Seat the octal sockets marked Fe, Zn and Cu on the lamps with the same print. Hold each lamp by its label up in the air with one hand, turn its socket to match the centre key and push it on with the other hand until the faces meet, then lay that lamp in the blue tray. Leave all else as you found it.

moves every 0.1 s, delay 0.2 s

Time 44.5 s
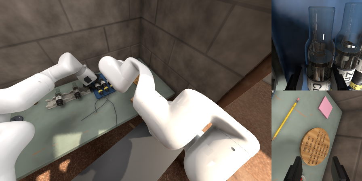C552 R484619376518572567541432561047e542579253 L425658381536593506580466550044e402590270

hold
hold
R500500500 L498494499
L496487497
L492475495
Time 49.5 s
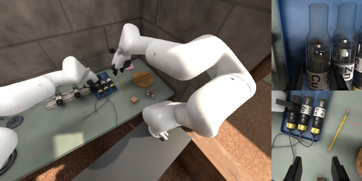C552 R471620377467594507568519571047e544558280 L426657379519595524582471549044e406576261

hold
L500499500500500500460
L500499500500500500460
L500500500500500500460
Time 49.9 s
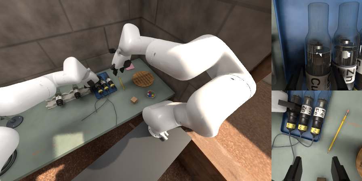C552 R471620377467594507568519571047e544558280 L426658380519595524582471549044e406577262

L499500500500500500463
hold
hold
hold
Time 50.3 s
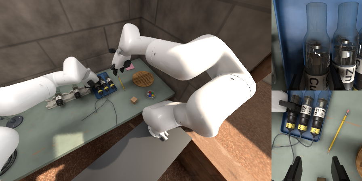C552 R471620377467594507568519571047e544558280 L426658380519595524582471549037e406577262

R497501499498500502500 L500498499
R494502498496501504500 L499496499
R489504495492502508500 L498493499
R484505493489502511500 L497489499
R481508492486503513500 L497485499
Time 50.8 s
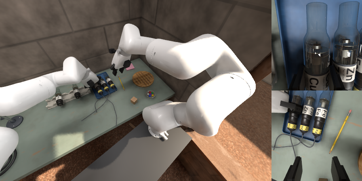C552 R470620377464593505568522570047e544558281 L425657379519595524582471549037e406576261

R479507492485503514500 L497481498
R479507491485503514500 L497478497501500499500
R479507492485503514500 L497476497501500497500
R479507491485503514500 L499474496502500496500
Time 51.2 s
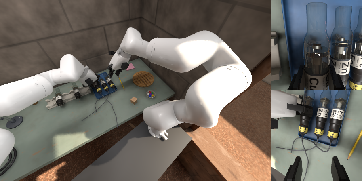C552 R463623374450586491565545562047e545555287 L424652379519595524582471549037e405575260

R480507492484503515500 L501474497502500496500
R480507491485503515500 L503474497503500495500
R480507492485503514500 L503477498502500495500
R480506491485503514500 L502482497502500495500
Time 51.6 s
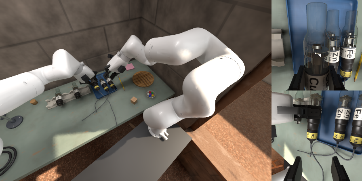C552 R454625371434571477556568548047e544553295 L424642377523594527581466548037e404571256

R482505493486503513500 L503484499502500496500
R487505495490503510500 L503489499502500497500
R491502497493502507500 L502493500
R496501498 L499496499
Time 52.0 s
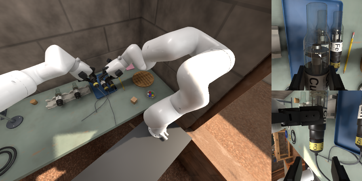C552 R447628368422554468545583532047e541552302 L425635377528591529578460548037e403568252

hold
L500499500
R500500500
hold
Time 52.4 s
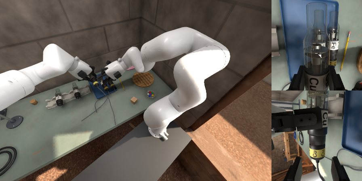C552 R444628367418545465539589524047e540552305 L425632376530590531578458547037e403567252

R497502498
R493504496
R487508493500501500500
R482510491
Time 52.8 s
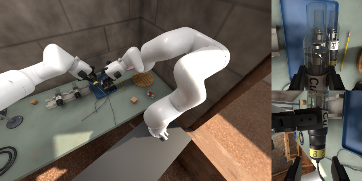C552 R444629367418545466539589524047e540552305 L425632376530590531578458547037e403568252

R482511490
R487508494
R493504497
hold
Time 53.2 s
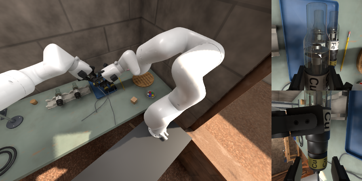C552 R438632364417545466539589524047e538551307 L425632376530590531578458547037e403568252

hold
hold
R500500500499500500460
R500500500499500500460
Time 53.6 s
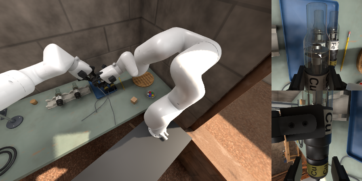C552 R436633363417545466539589524047e537551308 L425632376530590531578458547037e403568252

R500500501500500500460
R500499501500500501469
hold
hold
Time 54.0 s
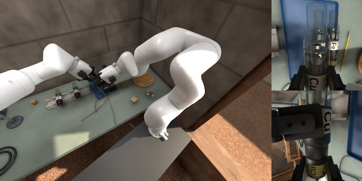C552 R436633363417545466539589523031e537551308 L425632376530590531578458547037e403568252

R500499502501501500500 L502501498
R500498505501502500500 L506502496499501499500
R500497508501503500500 L509504494498501499500
R500496511 L513505493497502499500
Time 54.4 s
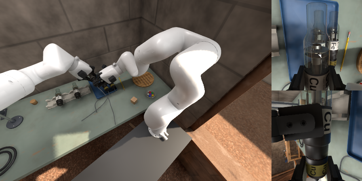C552 R436633363417544466539589523031e537551308 L425632377530590531578458547037e403567252

R500496513502504501500 L515506492497503499500
R499494515 L517506491497504499500
R499494515 L517506490
hold
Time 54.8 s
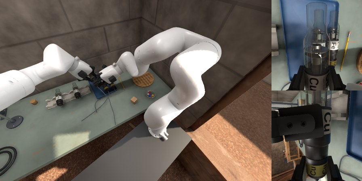C552 R436634363417545466539589523031e537551308 L426632376530590531577458548037e403568252

hold
R498495511501503501500 L512504493497503499500
R498496507501502501500 L507502495499502499500
R498498503500501501500 L502500498500501500500
R498499499500500501500 L498498500501500500500
R499499499 L497498501
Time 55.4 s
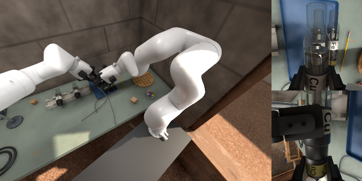C552 R436634363417545466539589523031e537551308 L426633376530590530577458548037e403568252

R499500498500499500500
hold
hold
hold
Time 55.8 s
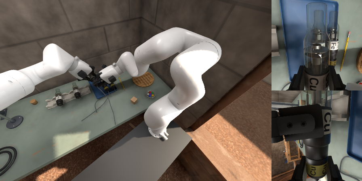C552 R436633363417545467539589523031e537551308 L425632376530590531577458547037e403567252

R501501498500499500518
hold
hold
R500499501
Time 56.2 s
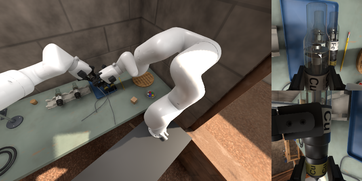C552 R435633362417545466539589523034e537551308 L425632376530590531577458547037e403567251

R503498502
R508495504
R518491508
R526486512501500499500
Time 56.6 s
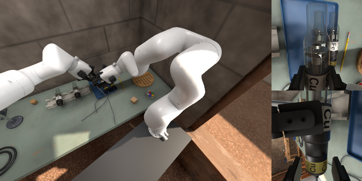C552 R436633362417545466539589523049e537551308 L425632377530590531577458547037e403567252

R531484515504499496500 L498503500500499501500
R529485514508498493500 L496509500499499502500
R526488514511497490500 L493521501498500503500
R523491513512497488500e502503483 L492533502497500505500
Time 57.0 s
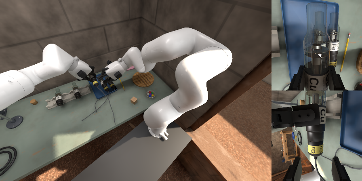C552 R446628367419549467541587527049e541552304 L424633377529590531577458548037e403567252

R520491514514497486500 L495541504497500505500
R519492512514496486500 L502541505497500503500
R518492513514496487500 L506536506499500502500
R518492512513497487500 L506530505
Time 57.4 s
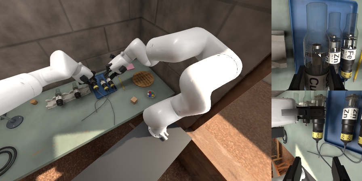C552 R456624372429566474553573542049e543553297 L422646378524593528580465549037e403571255

R514493510511498489500 L505520504
R511495507508498492500 L504511503
R506499504505499495500 L502506502500500500510
L500502500500500500507
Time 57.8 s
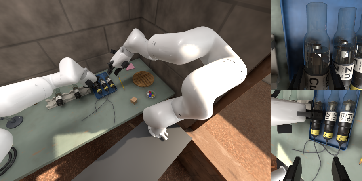C552 R462621376440578483561558554049e543554292 L424656380523593527580466549037e404575260

R500500500
hold
hold
R500500500 L500500500
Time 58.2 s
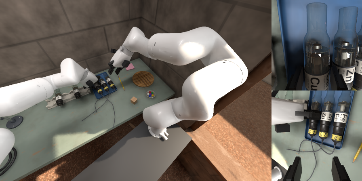C552 R463621377444582486563553557049e543554291 L425658380523593527580466549044e404576261

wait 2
L498494499
L496487497
L492475495
L490467491
L488462485
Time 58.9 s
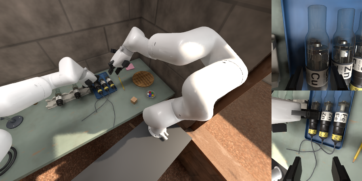C552 R463621377444582486563553557049e543554291 L424655379523593527580466549044e404575260

L487459479
L487461472
L487465468
L489470466
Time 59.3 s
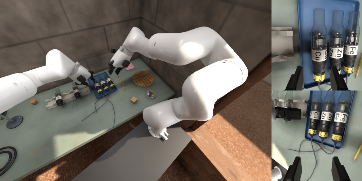C552 R463621377444582486563553557049e543554291 L419639373523593528580466549044e403568252

L490474468
L494482475
L496488484
L498495492
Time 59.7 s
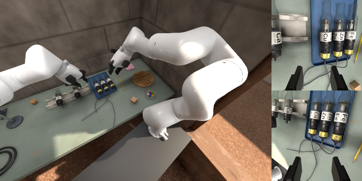C552 R463621377444582486563553557049e543554291 L414627360523593528580466549044e404559238

hold
hold
hold
hold
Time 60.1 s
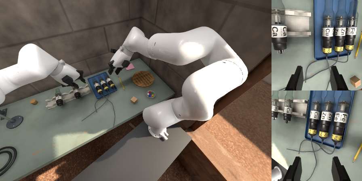C552 R463621377444582486563553557049e543554291 L414625357523593527580466549044e404557234

hold
hold
hold
hold
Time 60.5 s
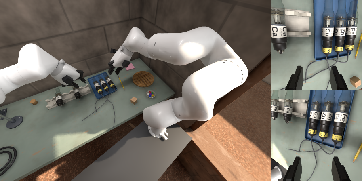C552 R463621377444582486563553557049e543554291 L414625357523593527580466549044e404557234

hold
hold
hold
hold
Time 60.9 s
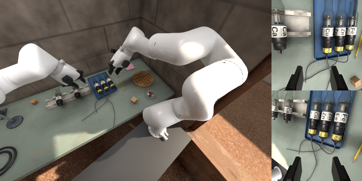C552 R463621377444582486563553557049e543554291 L414625357523593527580466549044e404557234

done
